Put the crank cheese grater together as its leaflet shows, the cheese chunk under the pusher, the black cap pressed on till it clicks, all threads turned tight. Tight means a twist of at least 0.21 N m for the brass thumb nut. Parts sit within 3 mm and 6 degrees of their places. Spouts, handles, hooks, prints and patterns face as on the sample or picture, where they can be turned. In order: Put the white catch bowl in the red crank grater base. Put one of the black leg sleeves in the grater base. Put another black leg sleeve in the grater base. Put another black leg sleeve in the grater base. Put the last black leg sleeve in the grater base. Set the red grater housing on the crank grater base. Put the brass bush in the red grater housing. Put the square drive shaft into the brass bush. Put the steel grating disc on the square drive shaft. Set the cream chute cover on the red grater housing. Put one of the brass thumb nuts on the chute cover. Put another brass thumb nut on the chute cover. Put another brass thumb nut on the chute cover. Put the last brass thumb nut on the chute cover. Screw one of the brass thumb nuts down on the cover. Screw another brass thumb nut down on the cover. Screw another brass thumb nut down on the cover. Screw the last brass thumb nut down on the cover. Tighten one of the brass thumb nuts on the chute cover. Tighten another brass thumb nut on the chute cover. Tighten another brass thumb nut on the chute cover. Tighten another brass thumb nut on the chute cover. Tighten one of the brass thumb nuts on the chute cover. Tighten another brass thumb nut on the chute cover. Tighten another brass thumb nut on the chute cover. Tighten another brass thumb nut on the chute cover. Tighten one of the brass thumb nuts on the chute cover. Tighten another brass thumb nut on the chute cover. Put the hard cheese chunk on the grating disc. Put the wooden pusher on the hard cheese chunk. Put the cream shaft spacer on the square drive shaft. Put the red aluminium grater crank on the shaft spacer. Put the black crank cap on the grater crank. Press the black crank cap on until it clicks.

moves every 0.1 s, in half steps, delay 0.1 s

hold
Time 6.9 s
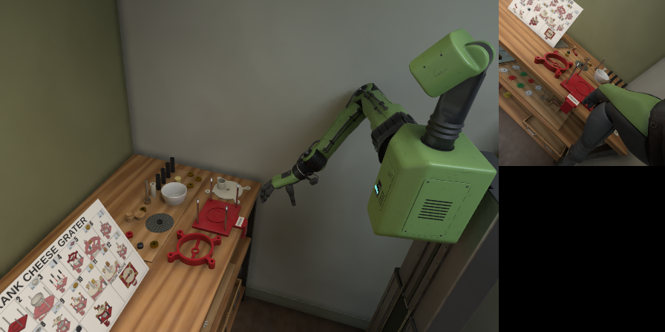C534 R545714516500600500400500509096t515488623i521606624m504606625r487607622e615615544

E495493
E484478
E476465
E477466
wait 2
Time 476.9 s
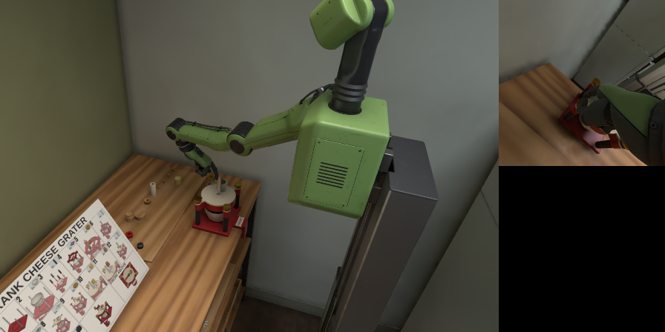C534 R467708540487599501599513490000t533578595i528615619m505540564r490538559e509644503

R495500485i501495502
R491500488500502500500i500496502
R490500489i500496501
R488500493500504500500i500495502
R486500496500504500500
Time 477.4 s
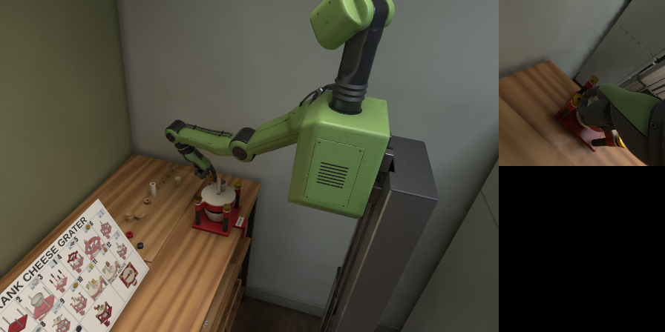C534 R466708537486599501599514490000t533578595i529613620m505540564r490538559e509645502

R482498498500506500500i500494502
R482498503500506500500
R481500507499506502500i500493503
R483500508499506502500
R485498512501506503500i502494502
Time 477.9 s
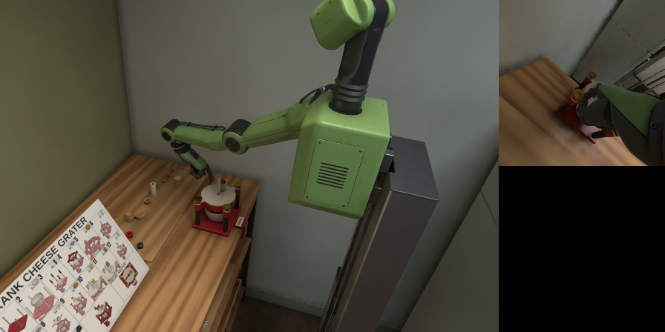C534 R462708537486599501598514483000t533578595i527609622m505540564r490538559e501636503

R489498514501504503500
R493498515500502504500i502498500
R494498513500498504500i503499500
R498498515500496504500i504500500
R499498516501496503500
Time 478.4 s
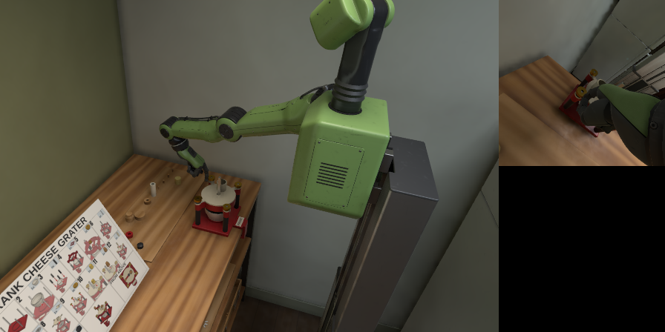C534 R459708539483599501597517481000t533578595i527605623m505540564r490538559e497629505

R502498515501496503500i504502499
R506500513501494503500i502503499
R506500513i501504499
R508500510500498500500i500504499
R511500509i500506498
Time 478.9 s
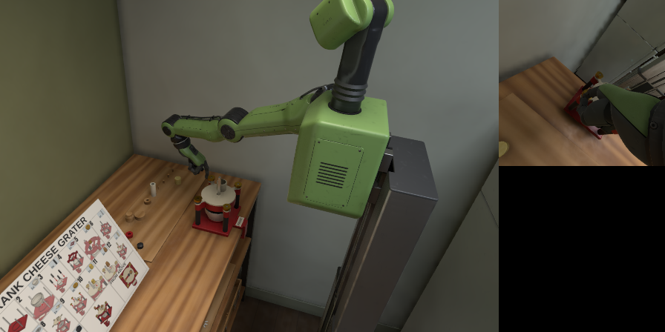C534 R460707543481598501597519485000t533578595i530605623m505540564r490538559e499630506

R513502510
R515502509499502497500
R517502506500502496500i501508497
R518502502500504496500i500508497
R517502499500504496500i499509497
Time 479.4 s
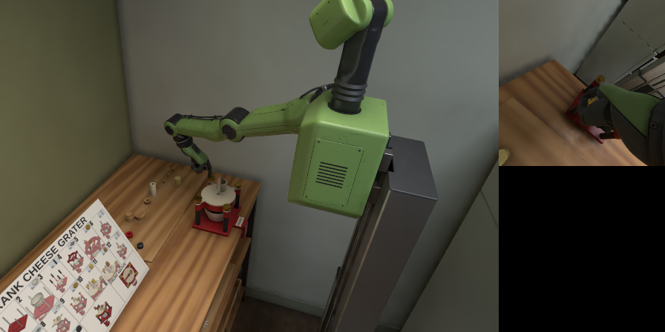C534 R463708545483599501597517484000t533578595i531607622m505540564r490538559e501631507

R514502497499506494500i498508497
R514502492499506494500i498507497
R512502491500506493500i497505498
R510502487
R507502485502496497500i499496501
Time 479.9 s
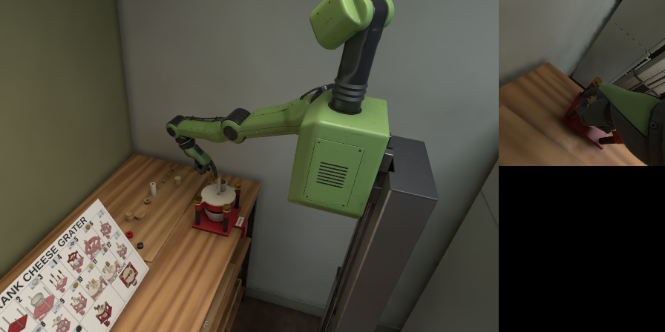C534 R466708544488599502597512480000t533578595i529616619m505540564r490538559e501632507

R505500480501490498500i500496502
R505500477499486502500i500495502
R500498477500484504500i499495502
R499498478
R495498485i499495502
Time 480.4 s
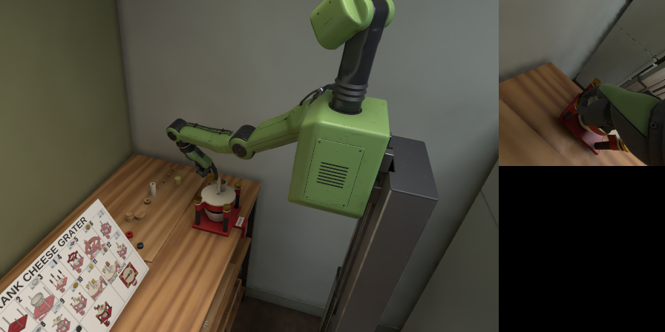C534 R467708539486599501599514491000t533578595i529612620m505540564r490538559e509645503

R494500494500502500500i499495502
hold
Ri499494502
R497500498
Ri499493502
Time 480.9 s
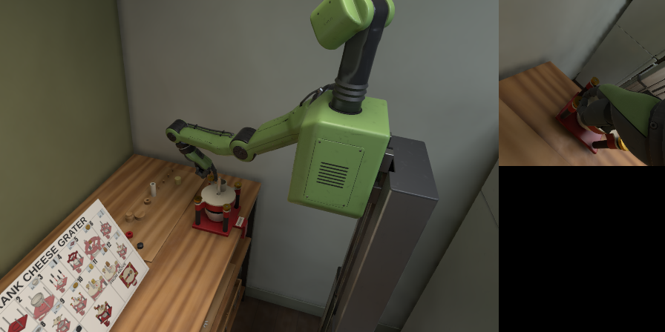C534 R467708538487599501599513490000t533578595i529611621m505540564r490538559e509645502

R491500495
R488500493i499494502
R485500493500502500500i499493503
R483500497500504500500
R483500501500506500500
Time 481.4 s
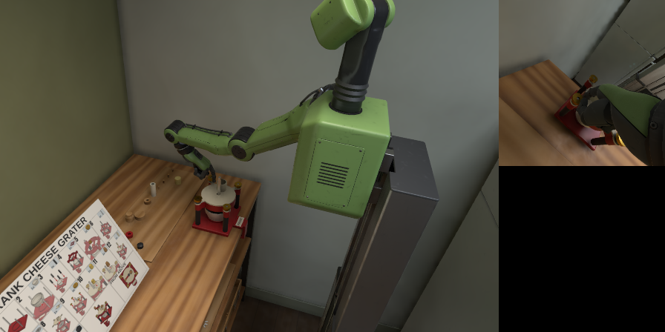C534 R465708536487599500598513488000t533578595i527610621m505540564r490538559e507643502

R482500503502506501500i501494502
R484500507501506503500
R485500509499506502500i502496501
R487498513499506502500
R489498514501506503500i502499500
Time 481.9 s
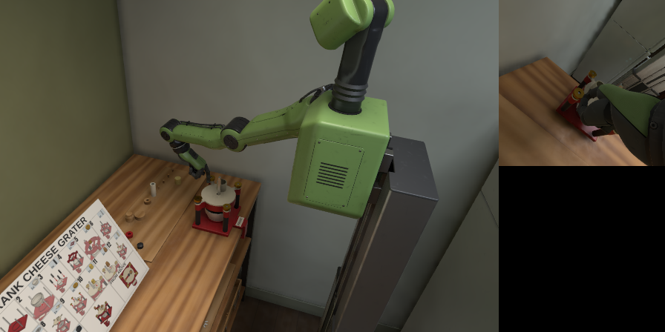C534 R461708537486599501597514482000t533578595i528604623m505540564r490538559e500634503

R493498512500502504500i502500500
R495496511500498504500i502501500
R497496512500496504500i502502500
R499498513501496503500i502503499
R501498514501496503500i502505498
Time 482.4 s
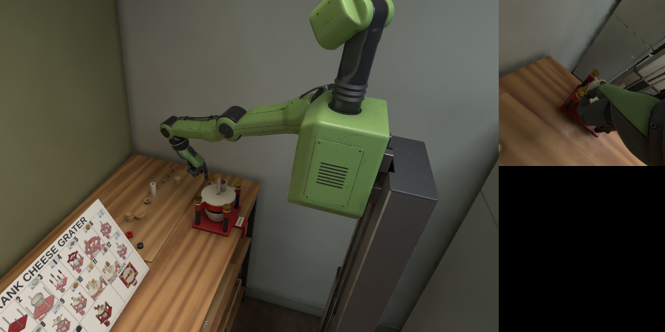C534 R459707540482598501597518482000t533578595i529605623m505540564r490538559e498628505

R504500512501496503500i500502499
R506498513i500504499
R508500510500498500500i501505498
R511500509i501506498
R514502508
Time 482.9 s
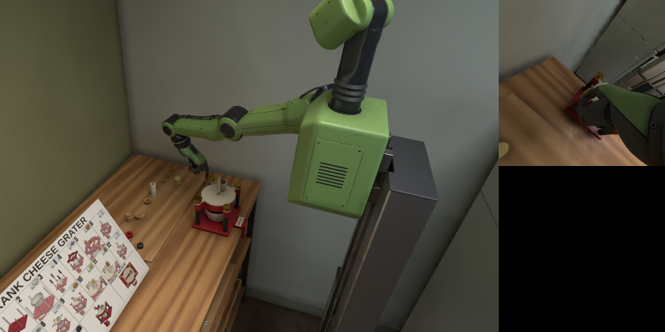C534 R460707543481598501597519485000t533578595i528604623m505540564r490538559e499629507

R516502508499500497500
R518502504500502496500i501507497
R520502503500504496500i501508497
R517502499500506496500i500509497
R515502495499506494500i499509496
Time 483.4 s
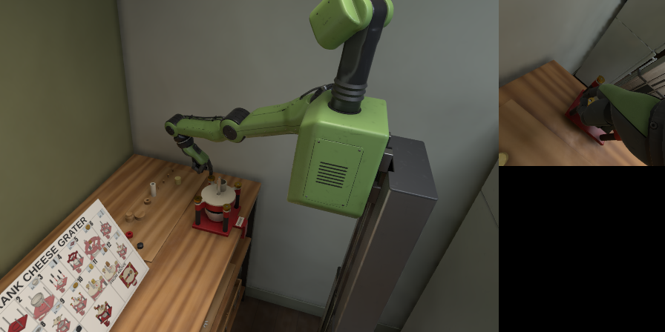C534 R463708545483599501597517483000t533578595i531608622m505540564r490538559e501631507

R514502492499506494500i498507497
R511502490500504496500i497506497
R507502488500502496500
R507502485500496496500i499496502
R507500481501490498500i500494503
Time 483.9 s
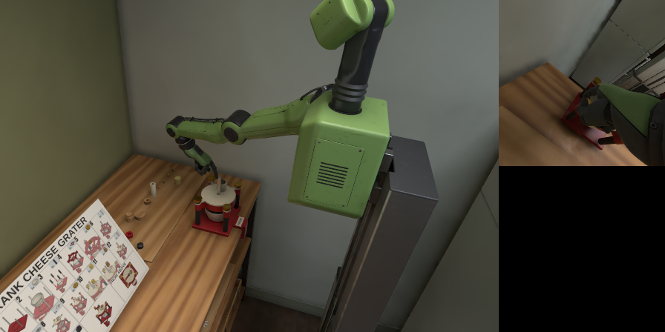C534 R466708543488599501598512482000t533578595i529616619m505540564r490538559e503635506

R505500477502486501500i500496502
R503498476500486504500i499495502
R498498480i499495502
R493500484i499494502
R491500488
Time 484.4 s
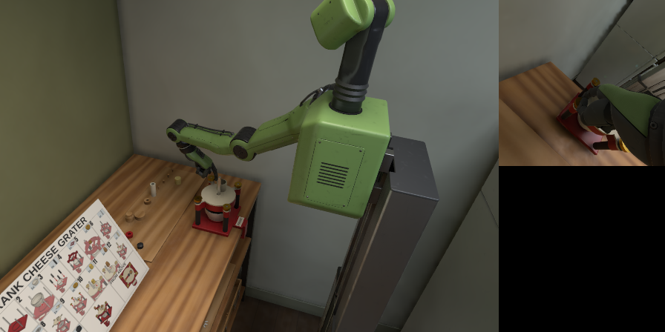C534 R467708538486599501599514490000t533578595i529612621m505540564r490538559e509645503

R487500490
R485500493500504500500i499494502
R484500495500506500500
R482500498500506500500
R482498503501506503500i500494503
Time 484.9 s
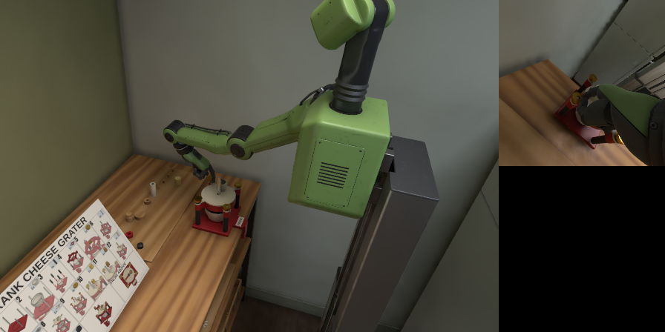C534 R464708536487599501598513487000t533578595i528611621m505540564r490538559e505642502

R481498507501506503500i501494503
R485500509499506502500
R485498512499506502500i502496501
R489498514501506503500i502496501
R492498514500502504500i503499500
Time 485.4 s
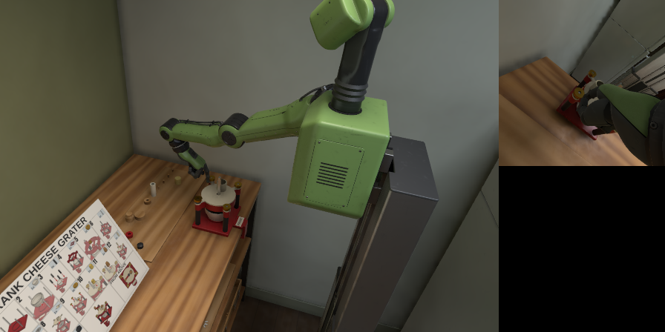C534 R460708538485599501597515481000t533578595i527607623m505540564r490538559e499631504

R493496515500498504500i503498500
R498498515500496504500
R499498516501496503500i503500500
R501498514501494503500i503501499
R503500514i502503499
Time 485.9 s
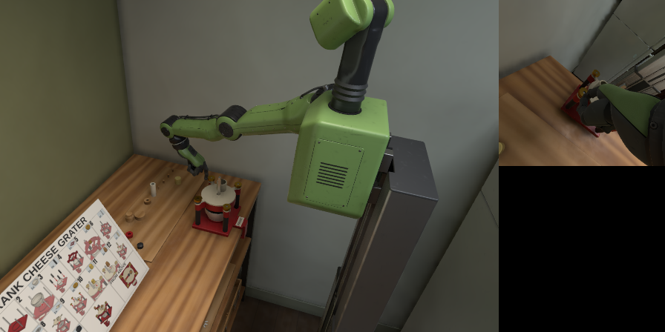C534 R459707541482598501597518483000t533578595i530604623m505540564r490538559e498629506

R506500513i500504499
R507500511500498500500i499506498
R509500508
R514502508501500498500
R516502508i501508497
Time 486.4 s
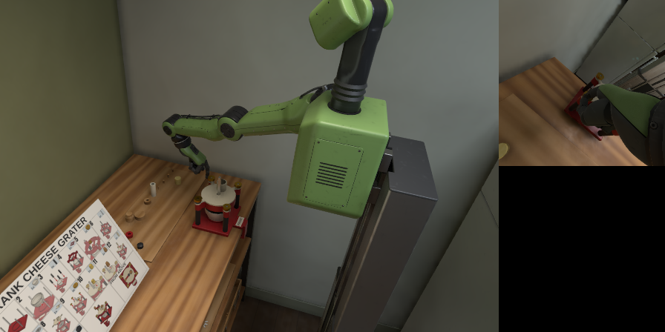C534 R460707544481598501597519485000t533578595i528604623m505540564r490538559e499629507

R517502506500502496500i501510497
R518502502499504494500i501511496
R517502499499506494500
R515502495500506496500i499509497
R513502494501506494500i498506498
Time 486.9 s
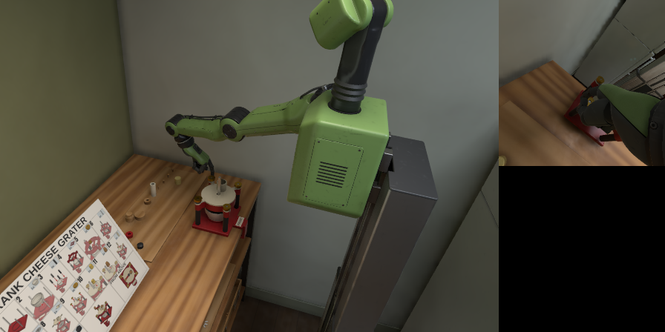C534 R464708545485599501597515482000t533578595i531613620m505540564r490538559e501631508

R512502491i497503499
R509502489499502494500i498498501
R507502485500496496500i499496502
R504500482501490498500i499494502
R505500477499486502500
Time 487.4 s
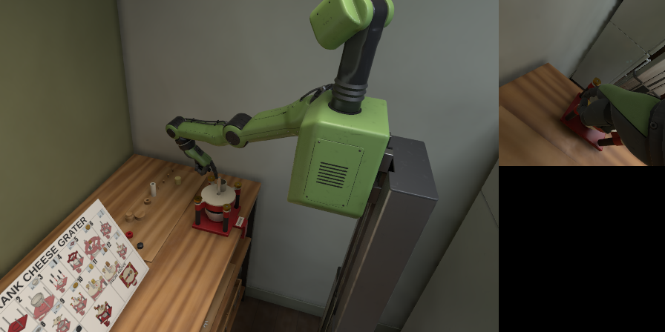C534 R467709543488599502598512483000t533578595i530615620m505540564r490538559e503635506

R501498475500486504500i499495502
R498498477501492503500i499495502
R495500485
R494500494i499495501
R495500497
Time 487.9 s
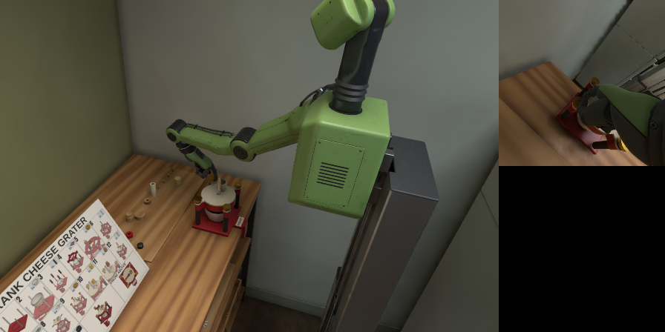C534 R467708538487599501599513490000t533578595i529612621m505540564r490538559e509645502

Ri499494502
Ri499495502
Ri499494502
Ri499494502
hold
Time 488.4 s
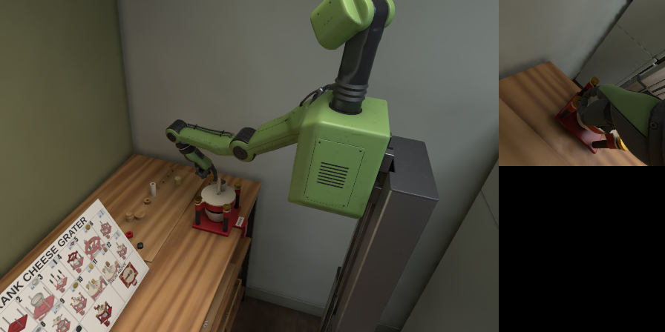C534 R467708537487599500599513490000t533578595i529611620m505540564r490538559e509645502

Ri499494503
Ri499493503
R492500498500502500500
R488500493
R485500493500504500500
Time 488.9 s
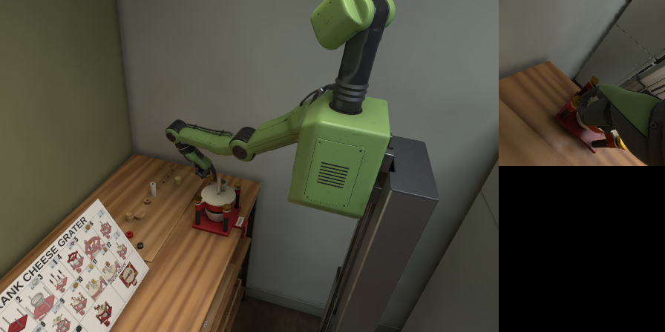C534 R466708537487599500599513489000t533578595i528611621m505540564r490538559e508644502

R483500497502504501500
R483500501501506503500
R483500504500506500500i501494502
R483498508499506502500
R482498510501506503500i502496501
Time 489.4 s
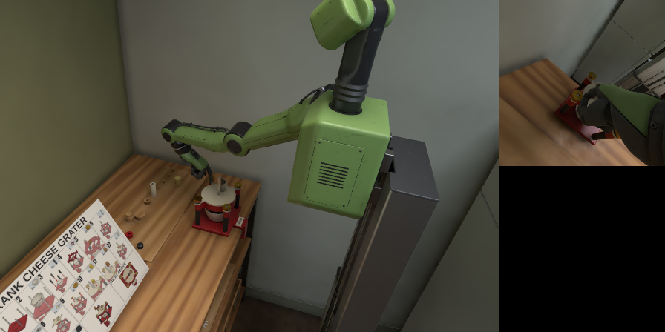C534 R462708536486599501598514484000t533578595i527607623m505540564r490538559e503638502

R485498512501506503500
R490498513500504504500i502501500
R492498514i503501500
R496498514500498504500
R498498515500496504500
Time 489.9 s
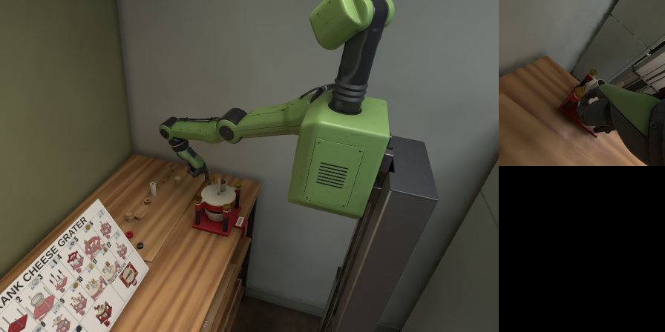C534 R459708539483599501597517481000t533578595i527606623m505540564r490538559e497629505

R499498516500494504500
R504498517501494503500i503501499
R505500515i500503498
R507500511500498500500i500503499
R508500510500498500500i500505498
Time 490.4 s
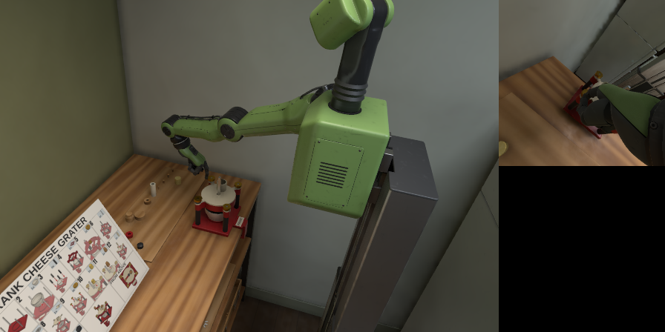C534 R459707542481598501597519484000t533578595i528605623m505540564r490538559e499629506

R511500509i501507498
R514500511501500498500i501507498
R518502509499502497500i501507497
R520502505500502496500i501507497
R518502502500504496500i500508497
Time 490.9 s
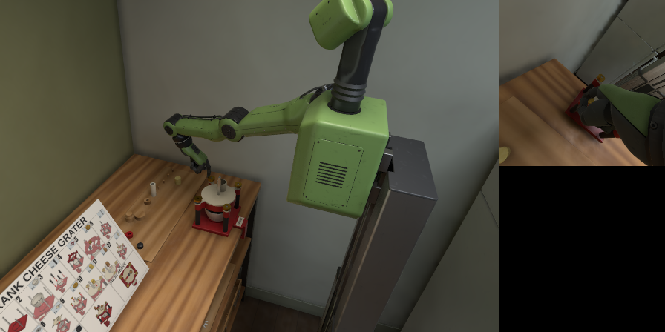C534 R461708545482598501597518485000t533578595i529605623m505540564r490538559e500630507

R517502499499506494500i500510497
R515502495499506494500
R512502491500506493500i498507497
R512502488i498505497
R507502488500502496500i498502499
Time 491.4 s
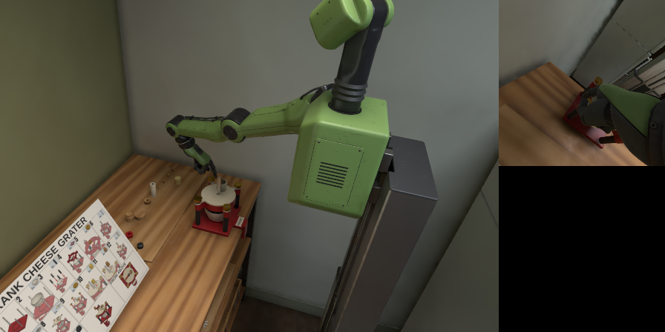C534 R466708544487599501597513481000t533578595i529616619m505540564r490538559e501632507

R505502484501496498500i499498501
R505500480501488498500i500494503
R505498477499486502500i500496502
R502498478501488503500i500495502
R498498480501492503500i500495502
